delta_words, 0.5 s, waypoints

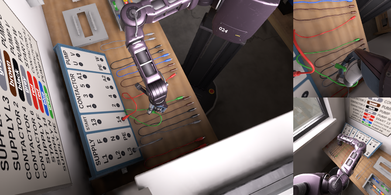R 58 842 231, -32 79 -52, 62 59 52, 2, tips 15 29 90, 15 48 92, 6 38 53, -9 35 47, -18 35 43. Base. Camera 958, 4 94 34, 100 -4 0

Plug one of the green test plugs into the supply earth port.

R left 32 up 3 near 61 tipnear 27 ccw 16 tipright 11 close 2t502518490i504483489m500500501r500500500l501500500 B500500500
